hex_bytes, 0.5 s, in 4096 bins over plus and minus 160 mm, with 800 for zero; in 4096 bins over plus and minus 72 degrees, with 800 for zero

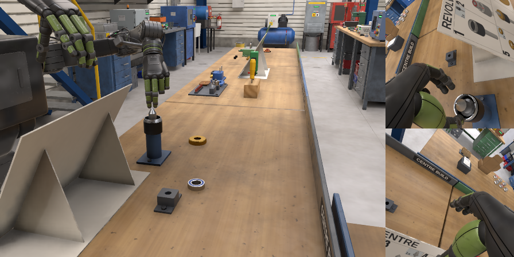R -237 92 658, 0 100 0, 92 0 -39, 96, tips 15 -12 123, 21 106 124, 4 106 125, -13 107 122, -28 104 102. L -127 275 1038, 1 100 1, -18 0 98, 46, tips 15 -16 124, 23 -77 126, 6 -78 125, -10 -40 66, -21 -39 59. Base. Camera 466, 0 33 94, 100 1 0

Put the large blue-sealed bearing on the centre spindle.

8008008008008008000008008008008008008008008008008008008008008008008017FC702800800800854800800800800800800800800800800800800800800800800800800
